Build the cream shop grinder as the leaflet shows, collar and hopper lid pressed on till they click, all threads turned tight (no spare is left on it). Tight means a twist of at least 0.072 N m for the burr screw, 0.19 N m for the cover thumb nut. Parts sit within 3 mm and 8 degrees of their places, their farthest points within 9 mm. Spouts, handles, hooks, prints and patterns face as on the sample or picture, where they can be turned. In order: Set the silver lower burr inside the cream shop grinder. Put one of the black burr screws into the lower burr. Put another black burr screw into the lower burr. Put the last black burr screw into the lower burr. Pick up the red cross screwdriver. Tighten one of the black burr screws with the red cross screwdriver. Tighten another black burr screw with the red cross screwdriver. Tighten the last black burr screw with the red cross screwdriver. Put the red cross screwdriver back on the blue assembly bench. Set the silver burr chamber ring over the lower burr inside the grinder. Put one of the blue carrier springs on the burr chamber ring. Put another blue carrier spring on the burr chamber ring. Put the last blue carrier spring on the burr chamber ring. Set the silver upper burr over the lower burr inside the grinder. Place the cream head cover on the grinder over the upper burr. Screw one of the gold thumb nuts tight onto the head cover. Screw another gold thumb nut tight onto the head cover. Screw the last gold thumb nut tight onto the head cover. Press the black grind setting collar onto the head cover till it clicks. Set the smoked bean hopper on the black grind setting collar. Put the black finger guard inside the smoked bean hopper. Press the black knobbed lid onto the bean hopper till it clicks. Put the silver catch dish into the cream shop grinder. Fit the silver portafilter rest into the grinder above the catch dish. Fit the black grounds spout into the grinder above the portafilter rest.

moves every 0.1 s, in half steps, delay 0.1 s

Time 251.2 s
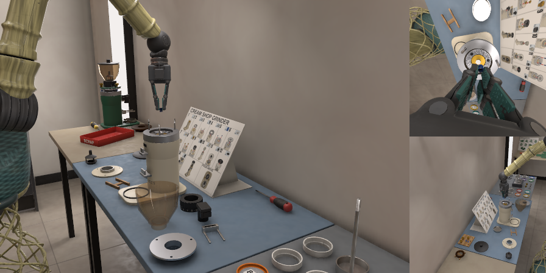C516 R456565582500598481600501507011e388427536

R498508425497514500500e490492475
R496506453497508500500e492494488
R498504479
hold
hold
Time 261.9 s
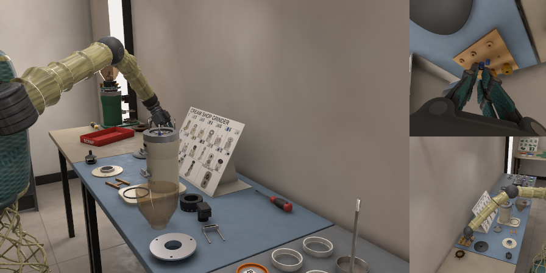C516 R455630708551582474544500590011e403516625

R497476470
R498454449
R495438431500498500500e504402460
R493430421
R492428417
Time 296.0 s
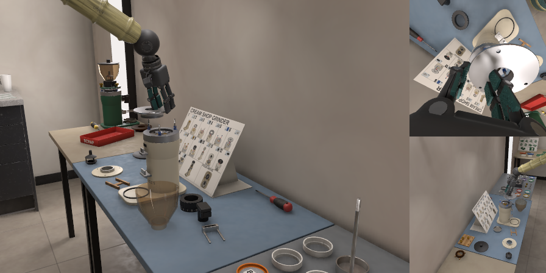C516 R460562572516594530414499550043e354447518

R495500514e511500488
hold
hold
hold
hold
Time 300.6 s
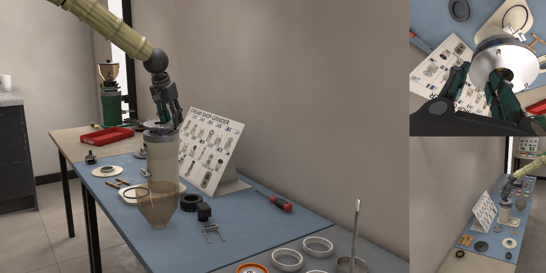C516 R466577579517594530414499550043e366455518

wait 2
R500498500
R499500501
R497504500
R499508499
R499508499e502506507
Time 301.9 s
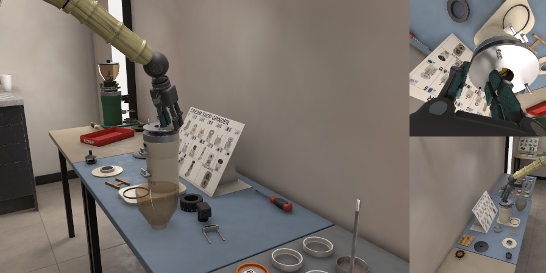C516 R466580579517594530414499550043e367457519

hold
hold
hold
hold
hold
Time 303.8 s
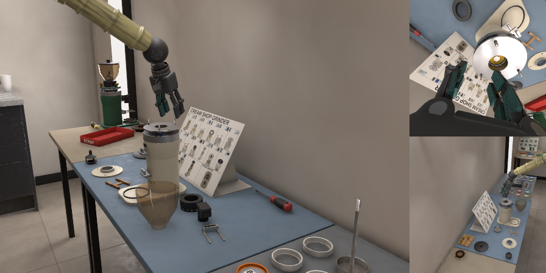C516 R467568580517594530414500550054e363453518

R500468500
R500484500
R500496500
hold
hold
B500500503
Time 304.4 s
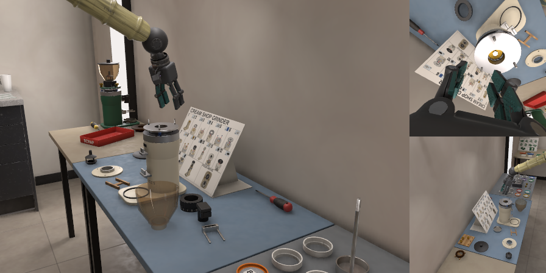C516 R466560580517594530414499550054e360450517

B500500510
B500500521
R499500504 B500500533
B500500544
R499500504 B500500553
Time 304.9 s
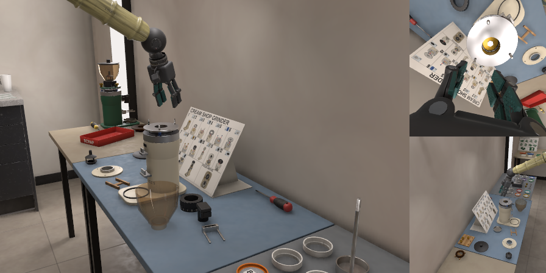C516 R463560589516594531411499546054e360450523

R497500503 B500500560
B500500566
R499500501 B500500572
R499500501500498500500 B500500576
B500500576
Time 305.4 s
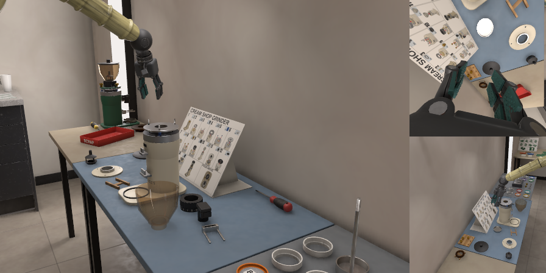C516 R438560639507594534403499522054e355450547

B500500576
B500500573
B500500570
B500500564
B500500558
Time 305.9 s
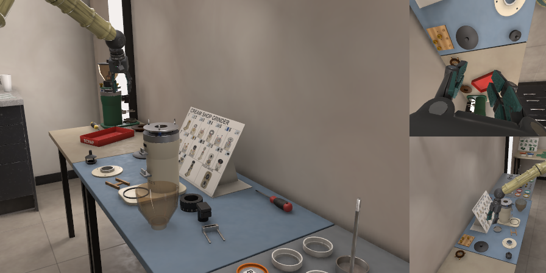C516 R400561681498594534400499496054e343451573

B500500548
R501498499 B500500539
R503498497 B500500529
B500500518
R504500496500502500500 B501500507
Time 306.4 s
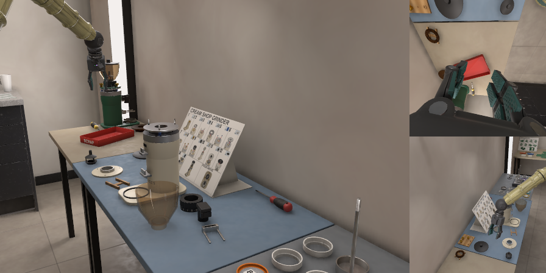C516 R366560704491594533403499477054e332450586

B510500501
B524500499
B534500499
B537500500
B531500500
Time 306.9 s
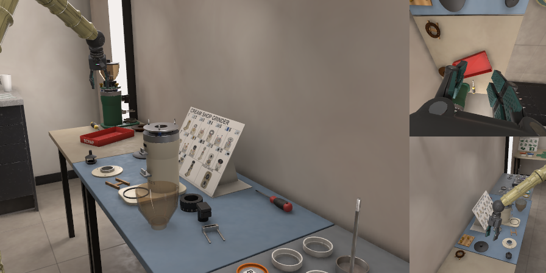C516 R367561714491594533403500476054e335450595

R497494497 B516500500
hold
hold
hold
hold
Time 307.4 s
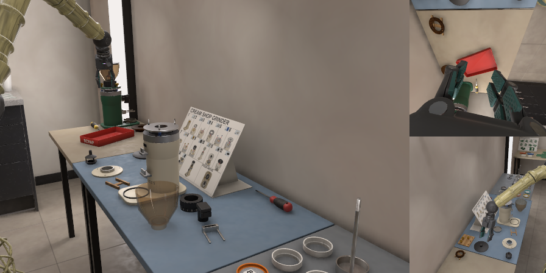C516 R371560721491594533403500475054e339450602

R502510489499502501500
R501520469496506502500
R507538447493512502500
R512556433492516503503
R515564424490516502500
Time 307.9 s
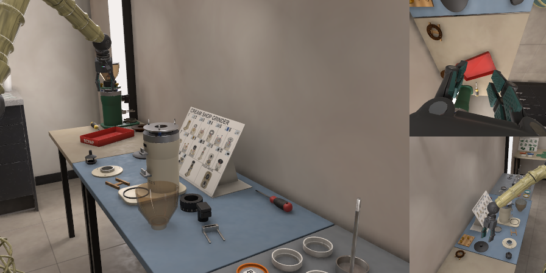C516 R372565715492595531402498480054e339449601

R516566420490516502505
R515566419489518503500e494498500
R515568419487518502506e493502505
R515568421489518501500e499504504
R516568420489518501506e502506507
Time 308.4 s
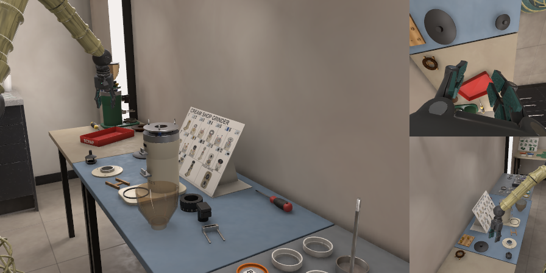C516 R376584693494597523400494497056e339448600

R516566417489518501500e502508510
R515568419489520501500
R513568420489520501500
R515568419489518501503
R517568418489518501500
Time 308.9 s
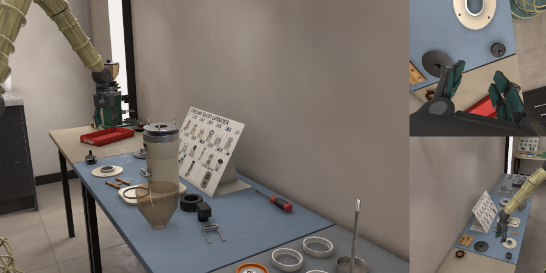C516 R380603671496599514402494516062e341450602

R517566418490518499500
R515568419490518499500
R515568419490520499504e520528526
R513564423489518498500e518530527
R512560427490516496500e525530523
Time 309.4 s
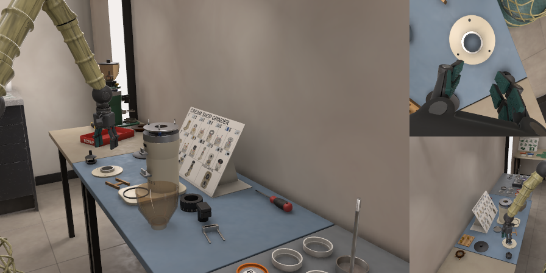C516 R385620650498600506405496532068e349456607

R510544444493512499500e522524517
R505528464496508499500
R502512486
hold
hold
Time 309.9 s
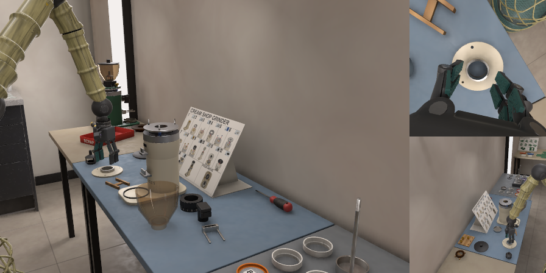C516 R387633635500600500410500544069e355462611

R500506497
R500516497499502501500
R500526497
R500532497
R500532497
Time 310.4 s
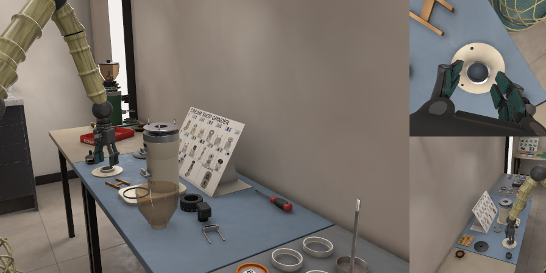C516 R388635635499600499410500544069e357464612

R500528497
R499520499
R499510501
R500504500
hold
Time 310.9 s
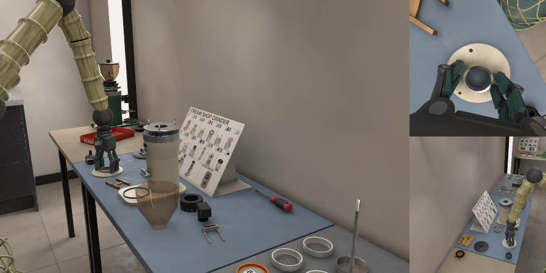C516 R387643634499600499410499544069e362469615

R500500500
R500500500500500500461
hold
hold
hold
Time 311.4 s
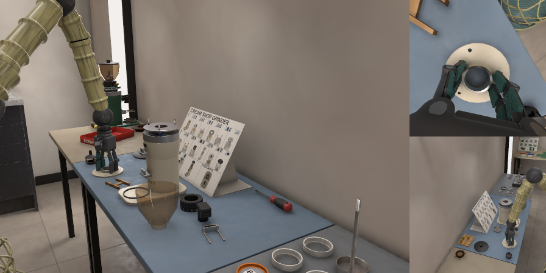C516 R388643634499600499410500544060e362469615

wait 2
R499496501
R499492501
R500482500
R499470499
R500464500
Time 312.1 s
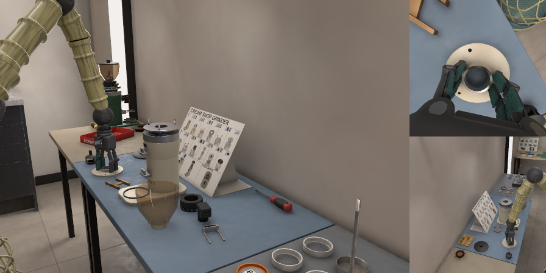C516 R388642634499600499410499544060e361468614

R500462500
R499470499
R500478500
hold
hold
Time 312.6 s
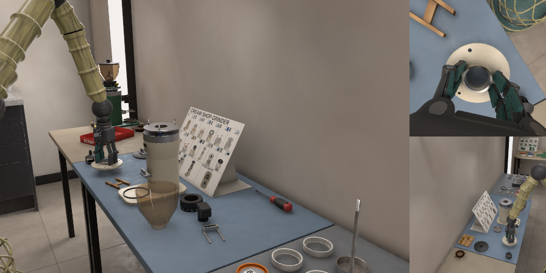C516 R388633634499600499410499544060e356462611

hold
R505484494
R514468488
R526444478500502500500
R535426470e477454457
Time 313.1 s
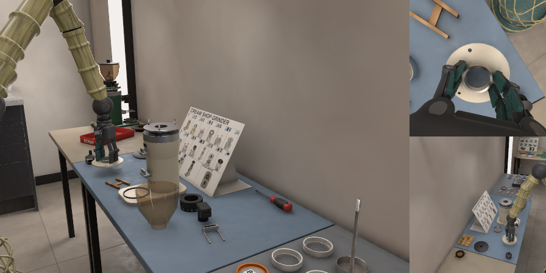C516 R389630633499600500410499544060e355459608

R542414468500502500500e471448449
R542412465
R544412464499502499500
R545410465
R545410465
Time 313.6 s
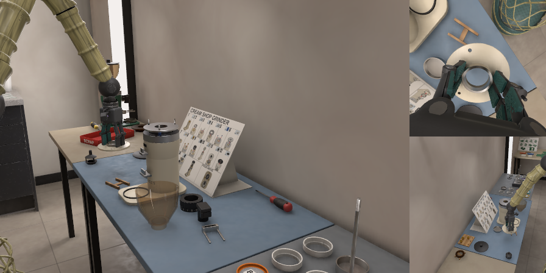C516 R399610625499600500411499546060e349446594

R545410465500502500500e471464452
R545410465
R545412465499502499500
R545410465499502499500
R545412465
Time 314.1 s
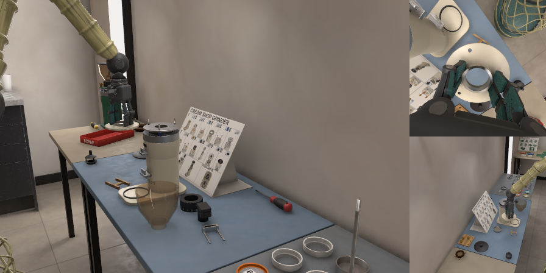C516 R413583614499600500412499547060e342435579

R549424461500502500500e491484462
R556440456
R568464449499502499500
R575488441499504499500
R575504441
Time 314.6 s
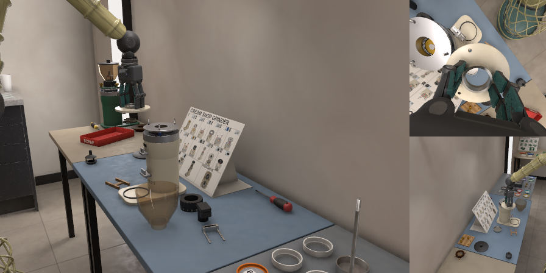C516 R428565602499600500413499549060e343431568

R571512446500502500500
R553514459499502499500e547510496
R531512474e527508503
R512504490e511504502
Re501502501
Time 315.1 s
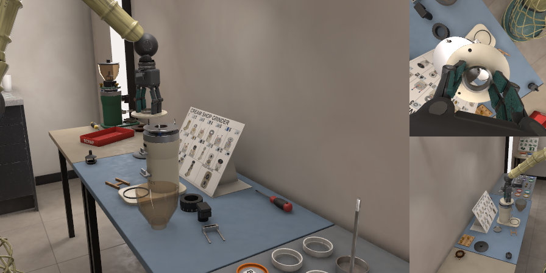C516 R445568590499600500414499551060e357432563

hold
hold
hold
hold
R499496501
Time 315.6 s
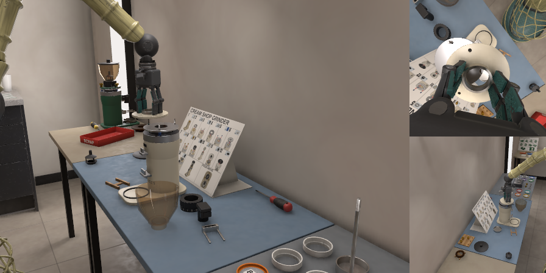C516 R445568589499600499414500551060e357432564

hold
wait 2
R504498496
R512500492
R523502486
R530502479
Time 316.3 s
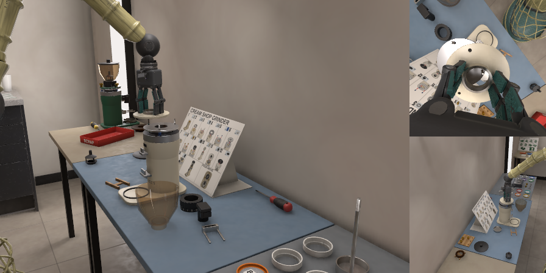C516 R447569588499600500414500551060e359433563

R533504476
R533506479
R523508486501500499500
R512508492
R504502496
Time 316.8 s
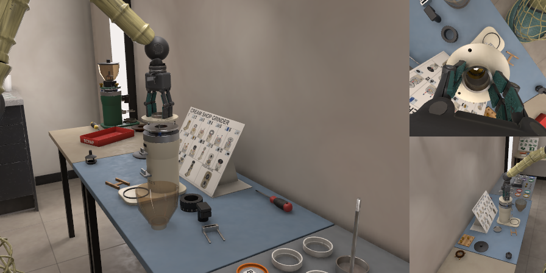C516 R455571583499600500414499551060e367434560

R499500499
R497504500
R497508500
R500510500
R500510500
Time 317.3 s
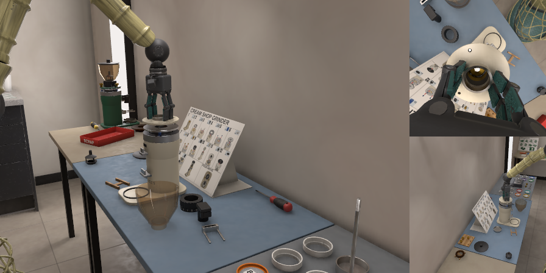C516 R455573583500600500414500551060e368435560

R497508500
R497504500
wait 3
R500498500
R500502500
R499504501
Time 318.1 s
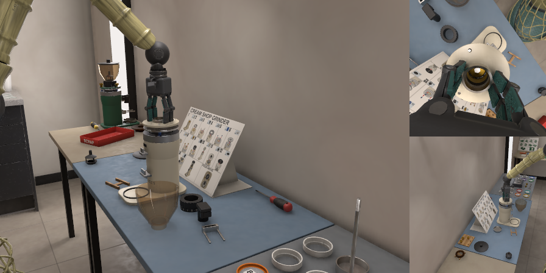C516 R455575583500600500414500551060e370435561

R499508501e503504508
R497508500e505504510
R497506500
R500502500
hold
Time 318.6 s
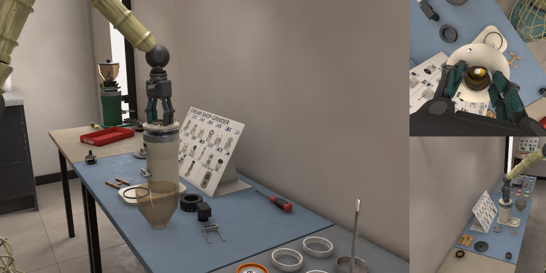C516 R455577583499600500414500551060e371436562

hold
R500500500500500500510
hold
hold
hold
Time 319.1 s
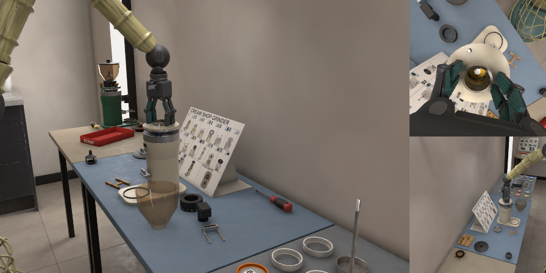C516 R456578583499600500414499551070e372436562

hold
hold
R497486503
R499474510500496500500
R499462531500490500500
R497456557500482500494
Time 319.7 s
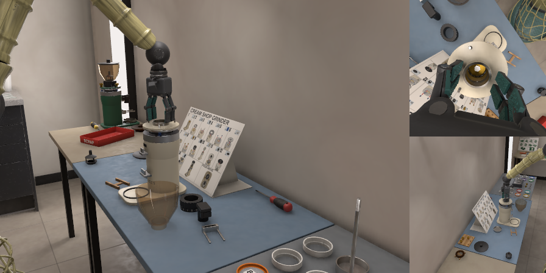C516 R455574584499600500413499549070e370436562

R495464582500474500500
R491480600500468500496
R488496608500466500500e502516537
R484508610500466500500e506520541
R482522606501468501497e516524539
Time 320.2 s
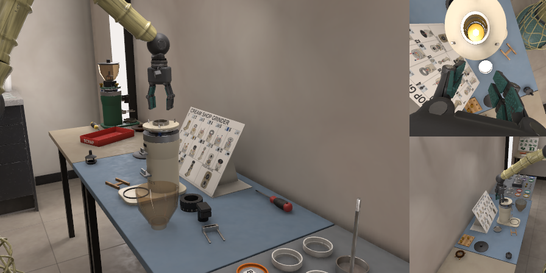C516 R454568607499600500403500526061e367437567

R482534603501468501493
R482544600503468500500
R481546601503468500500
R485544600501470499500
R486544601501470499494
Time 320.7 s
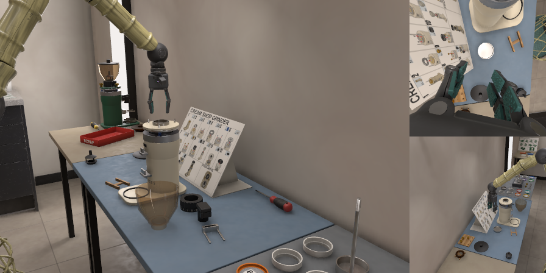C516 R448579638499600499400499492054e372445580

R489546601501468501500
R495546601501468501497e529554554
R503546600503468500500e527558557
R508546602503468500497
R515546600501468499500
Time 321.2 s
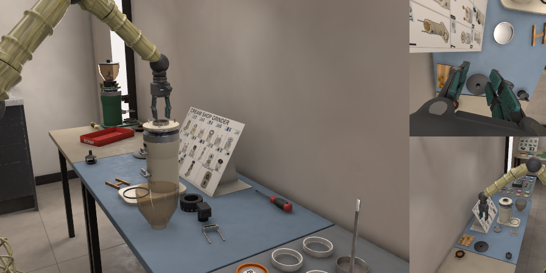C516 R447590664499600499406499465045e379460596

R523550597501470499496
R528558585503474500500
R531570576503476500500
R531582564503478500500
R532590554501482499500
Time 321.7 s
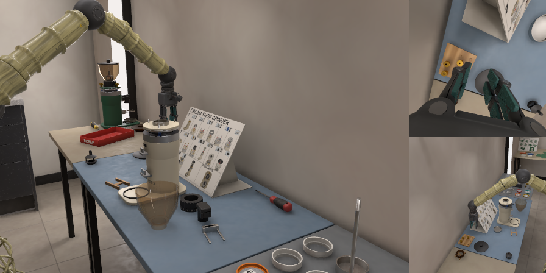C516 R453607691499600499421498439037e390482610

R534592549501484499500
R532588545501484499497
R527566533503488500500
R518540519503494500500
R509518508
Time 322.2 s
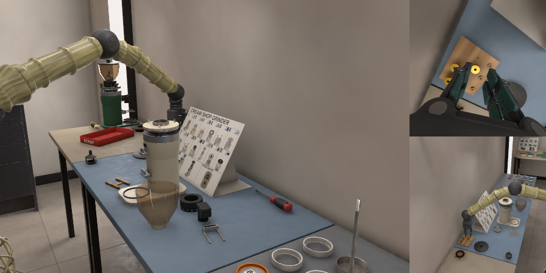C516 R461629703498600499430498429034e399509619

hold
hold
hold
hold
hold
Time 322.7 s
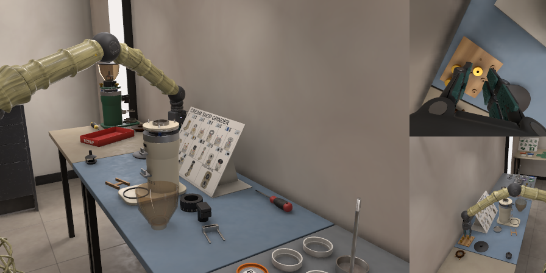C516 R462631703499600500430499429034e400512620

R500504500
R500512500
R501522499e496514507
R501526499
R497526500
R499522499
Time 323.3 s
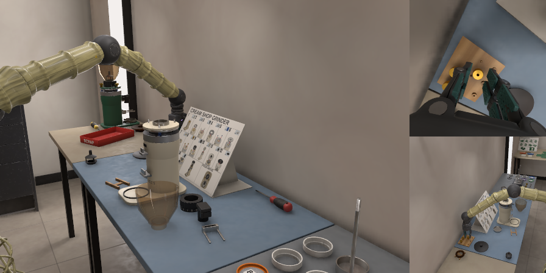C516 R462635703499600500430499429034e400515621

R499516499
R500510500501498499500
hold
hold
hold
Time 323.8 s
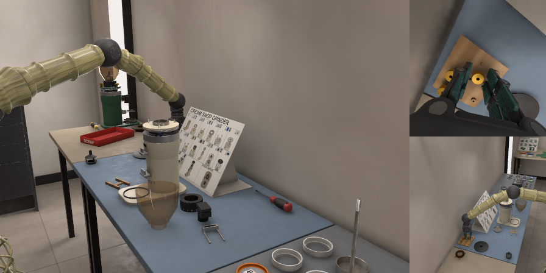C516 R462639703499600500431499428034e401518621

R500498500500500500466
hold
hold
hold
hold
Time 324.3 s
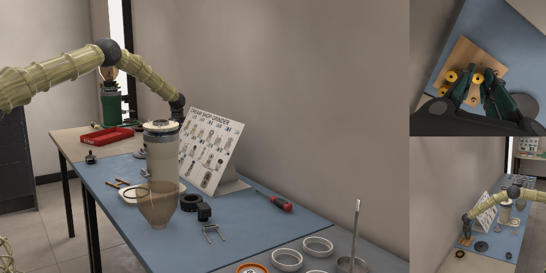C516 R462639703499600500431500428021e401518621

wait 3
R499494499
R499486499
R499472501
R499462501
R499464499
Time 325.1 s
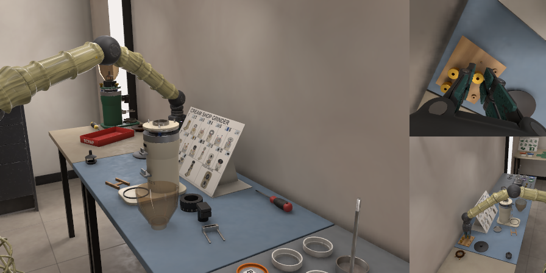C516 R462636703499600500431500428021e400515621

R499474499
R500486500
hold
hold
hold
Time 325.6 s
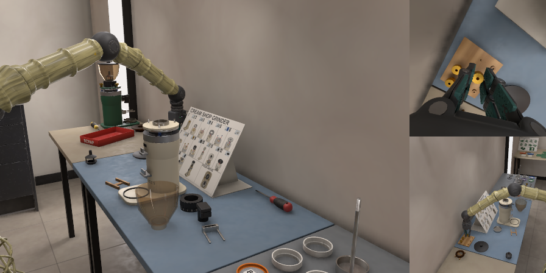C516 R462630703499600500431500428021e400512620

R492484490499512499500
R485468478499528499500
R473442462500546500500
R465426446500562500500
R463420434500576500500
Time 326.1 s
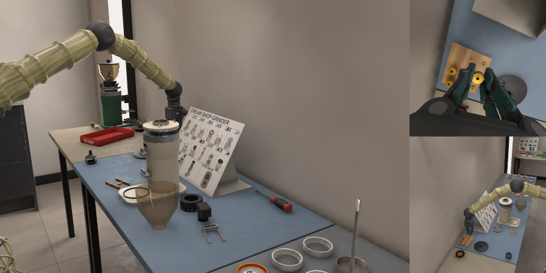C516 R458622697500600500414500449021e396502618

R464426430499584501500e433406485
R468434422499592501500e424416488
R472442418497596500500e425428491
R476444416499600501500e426438492
R480446415499602501500
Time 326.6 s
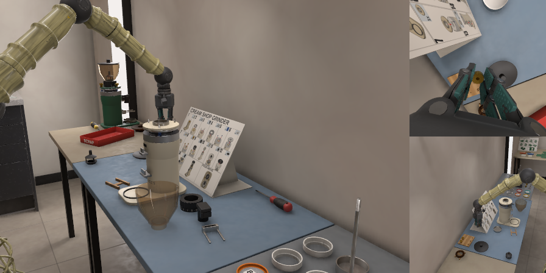C516 R450605678500600501402500522021e378476613

R486448414499600501500
R490450416499598501500
R494450414499602501500e432474503
R499448415499602501500
R503448416497600500500
